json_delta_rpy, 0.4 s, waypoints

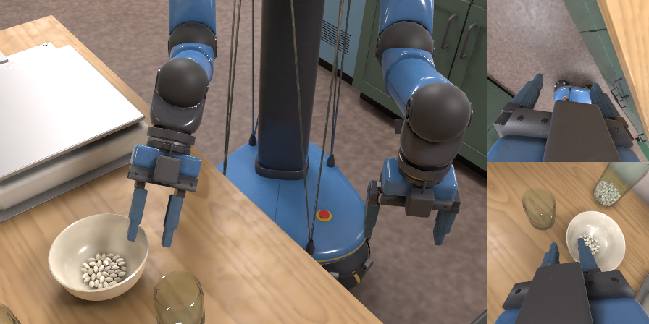R 765 -152 929, 71 -11 -69, 17 -93 32, 39. L 682 215 903, 0 0 -100, 0 -100 0, 94. Camera 1276 45 1557, -73 -9 -67, -13 99 1

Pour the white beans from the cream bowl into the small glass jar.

{"right": {"position": {"x": 23.2, "y": -3.6, "z": -22.7}, "rotation": {"roll": 0.2, "pitch": 0.5, "yaw": -0.3}}, "left": {"position": {"x": 0.0, "y": 0.0, "z": -0.2}}}
